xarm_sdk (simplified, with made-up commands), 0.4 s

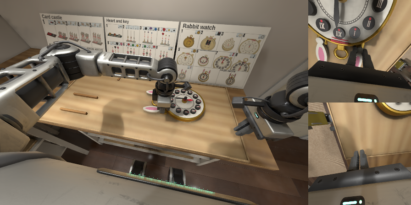R 300 -260 90, 0 0 -100, 100 8 0, 6. L 379 21 39, 0 0 -100, -100 -9 0, 18. Base. Head 10 53. Camera 113 13 440, 59 10 -80, 17 -98 0
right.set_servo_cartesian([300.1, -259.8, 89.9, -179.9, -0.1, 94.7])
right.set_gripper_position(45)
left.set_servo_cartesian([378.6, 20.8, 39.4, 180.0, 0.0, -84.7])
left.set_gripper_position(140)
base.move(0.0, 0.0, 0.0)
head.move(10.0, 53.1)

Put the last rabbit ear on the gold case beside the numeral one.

right.set_servo_cartesian([300.2, -259.8, 89.7, -179.9, -0.1, 94.7])
right.set_gripper_position(61)
left.set_servo_cartesian([379.0, 20.4, 29.2, 180.0, 0.0, -84.8])
left.set_gripper_position(0)
base.move(-0.1, 0.0, 0.0)
